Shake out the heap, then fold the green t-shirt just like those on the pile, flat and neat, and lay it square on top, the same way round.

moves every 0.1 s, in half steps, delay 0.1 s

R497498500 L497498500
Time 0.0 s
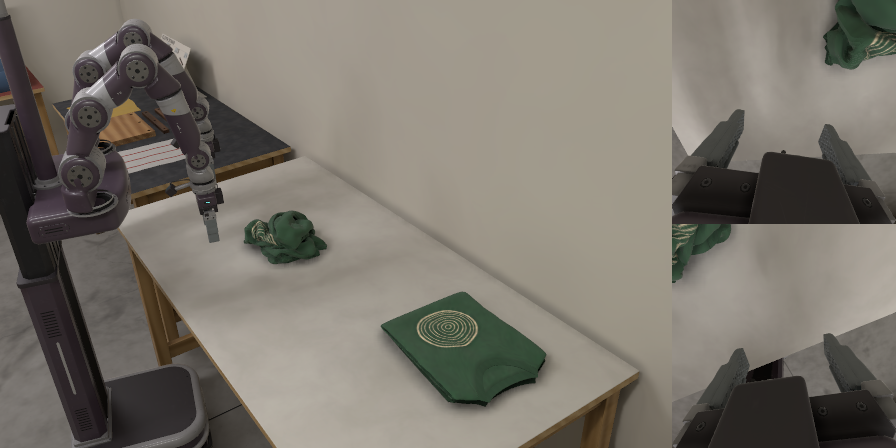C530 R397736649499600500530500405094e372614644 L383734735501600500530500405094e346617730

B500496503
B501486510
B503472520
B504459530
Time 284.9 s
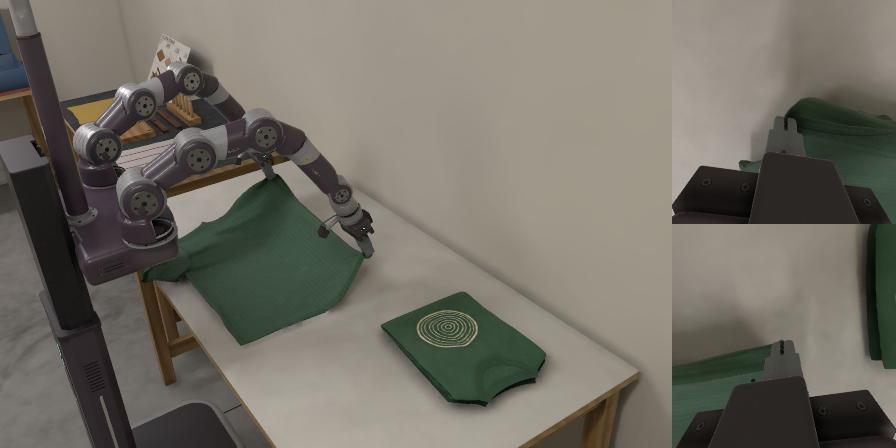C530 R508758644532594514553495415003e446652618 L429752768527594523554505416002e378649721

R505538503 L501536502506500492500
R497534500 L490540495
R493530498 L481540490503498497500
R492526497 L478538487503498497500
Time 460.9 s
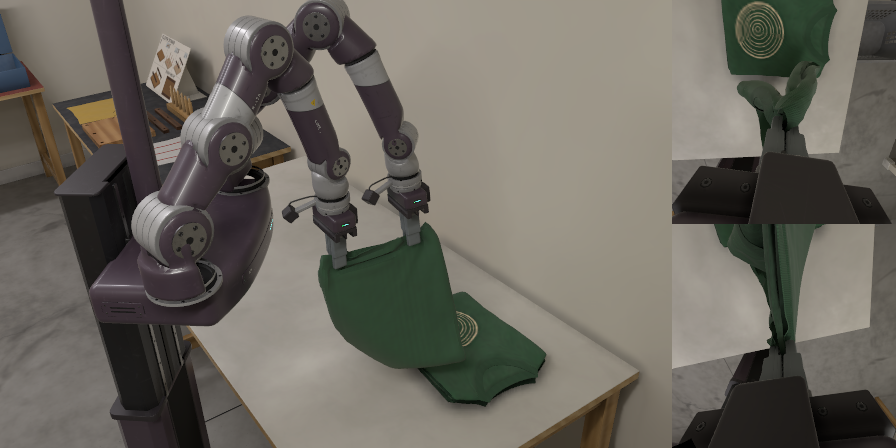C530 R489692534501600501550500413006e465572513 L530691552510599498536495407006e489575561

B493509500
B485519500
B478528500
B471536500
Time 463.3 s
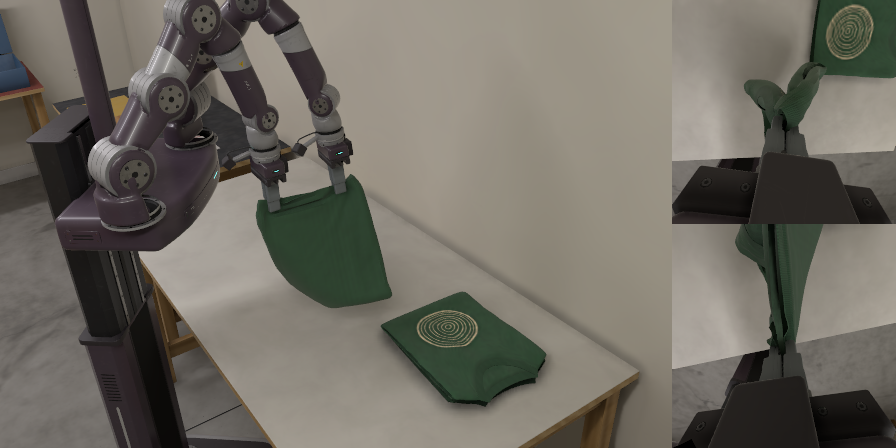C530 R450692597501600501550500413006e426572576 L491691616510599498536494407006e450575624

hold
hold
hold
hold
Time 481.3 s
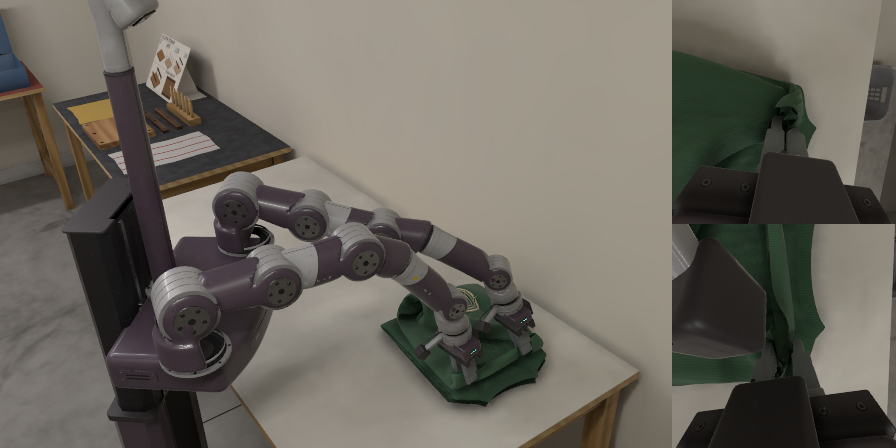C530 R558772533520598508556495418022e499668509 L597771555535594497539482410022e514690563

R510492478 L508490479498502483500
R508488479502500499505 L507486481500500484503
R501474483 L498472486499500490500
R492456488 L489454491499500496503
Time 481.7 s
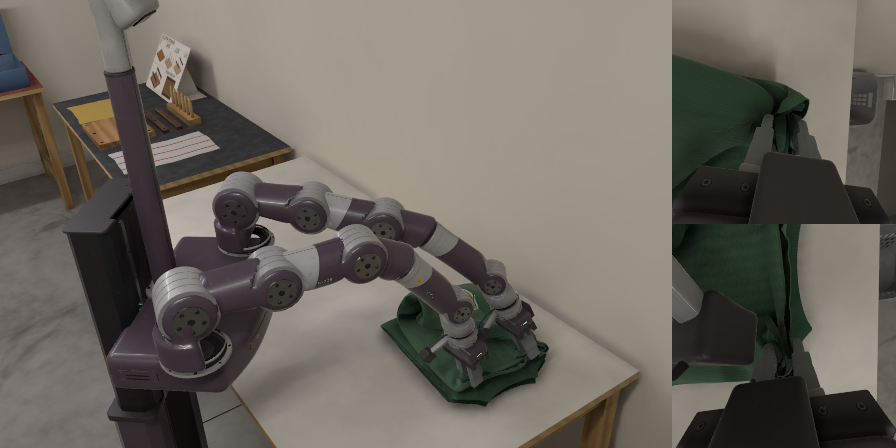C530 R561771529520597509556496418027e500666506 L600770551545589496536477410027e515680561

R489448491 L486446493
R488450492 L486452493
R492468494 L492470494
R497488497498500501503 L495488497
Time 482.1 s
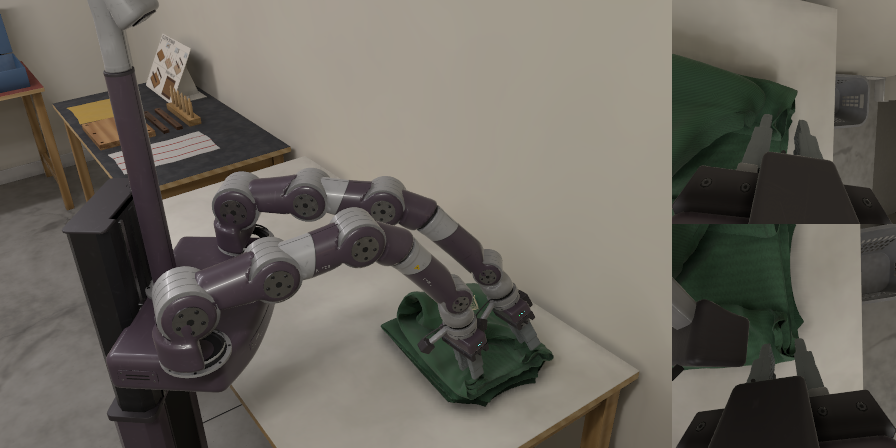C530 R559760527521597509556496418027e499656505 L598760549546589495536476410030e515668561

hold
hold
hold
hold
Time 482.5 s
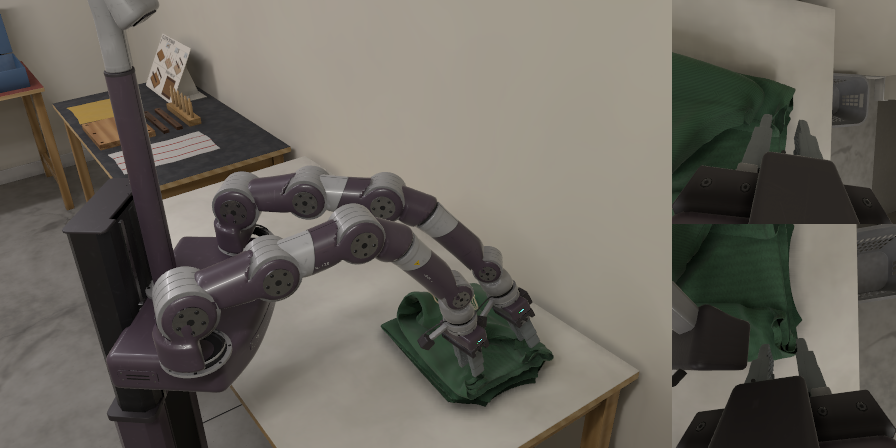C530 R559760527520598509556496418030e499656505 L598760549546589495536477410030e515668561

hold
hold
R482478497499494498500 L480470523501498507500
R468458496496486498500 L461444547502494511500
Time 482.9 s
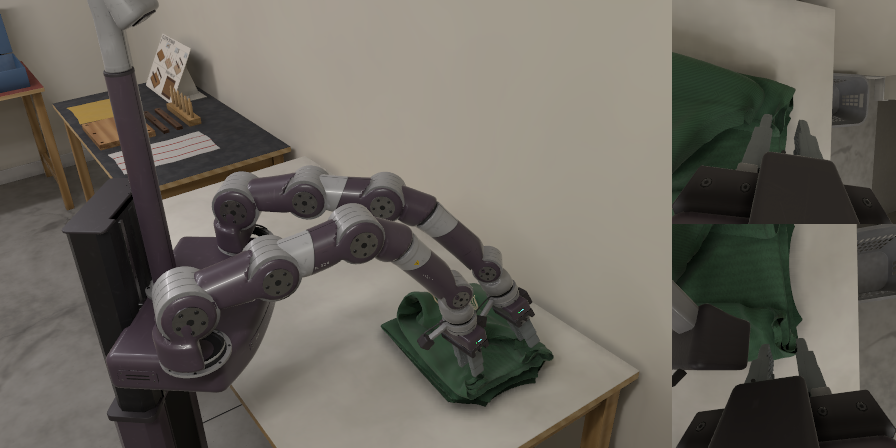C530 R559760527520598509557495418030e498654505 L597759550545589495536477410030e515665561

R462448496496482498500 L451430556501494513500
R459450496496482498500 L448432559501494513500
R462450496497482500500 L452432558502494514500
R464452495496482501500 L452436555503494516500
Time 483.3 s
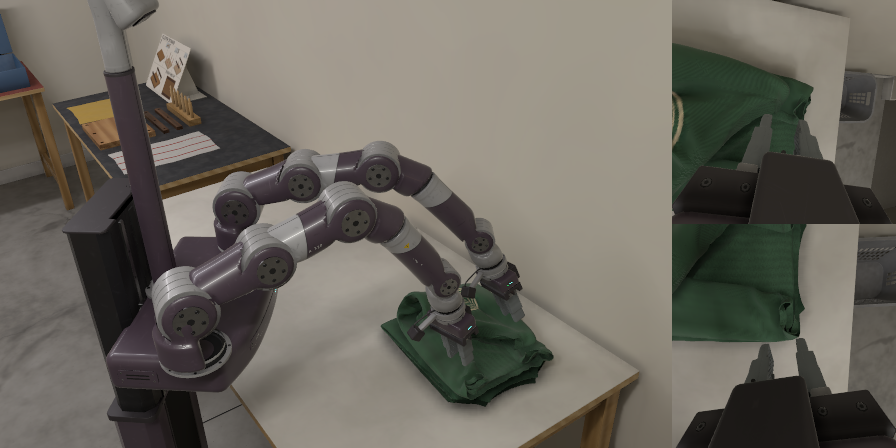C530 R550748526521597509568492427030e494640505 L586743564536593498543482411030e511646568

R465452493494484500500 L454434556500492516500
R464450495494484500500 L452434558500492516500
R462450496496482501500 L449432558502494514500
R462452496497482500500 L451432556502494514500
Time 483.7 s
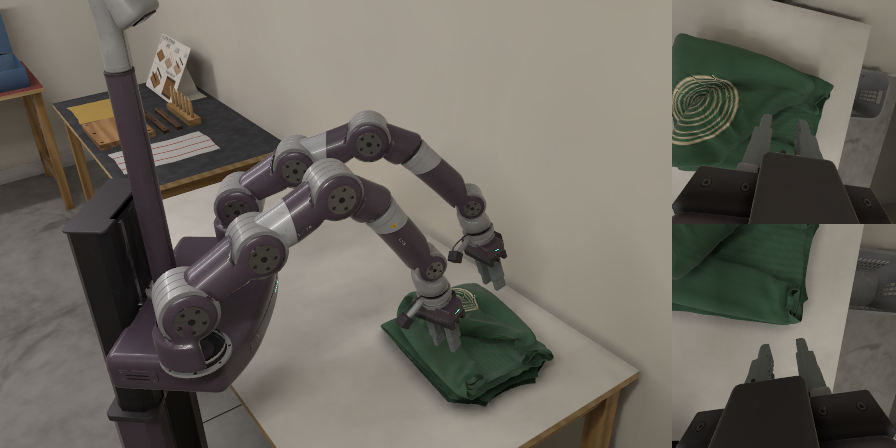C530 R542738526520598508577489437030e488629504 L576729576526596500549487414030e505633574

R462452496497484500500 L451432556502494514500
R466454495496484501500 L455438552502494514500
R478470496497490500500 L471460533
L488484511501498504500
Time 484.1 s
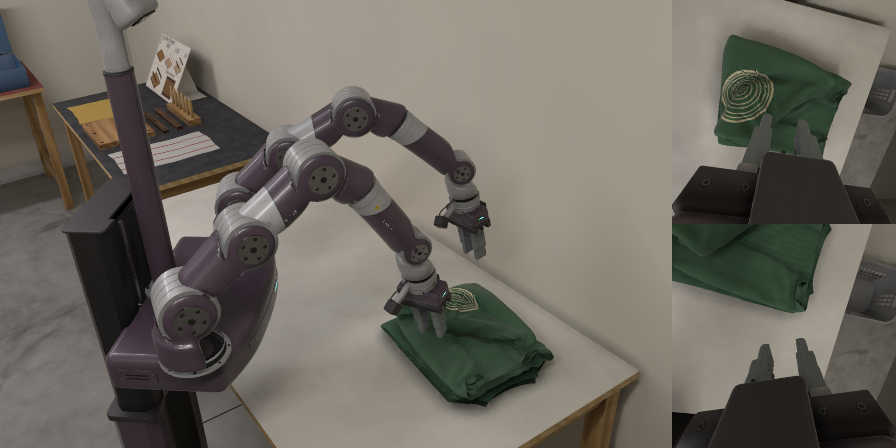C530 R536729525520598508583488445030e481620502 L569718586519598501553491416030e499624579

hold
hold
hold
hold
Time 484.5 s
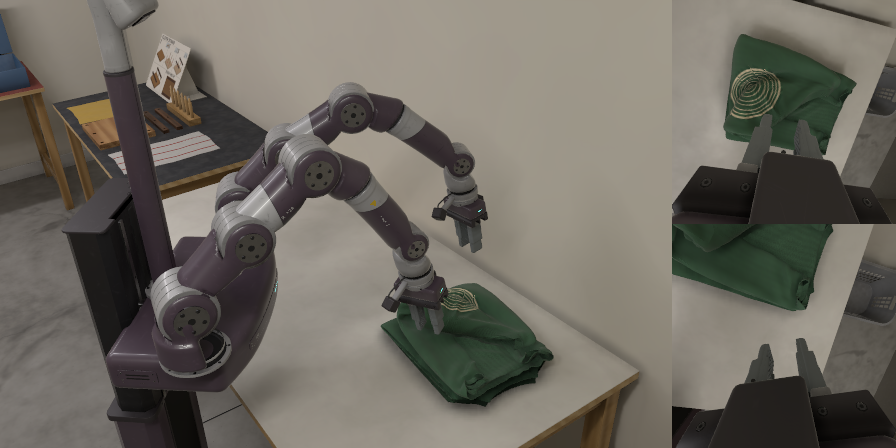C530 R536729525520598508583488446030e481620502 L568717587517598502553492416030e499624579

L494496500
R494498500 L494498500
hold
hold
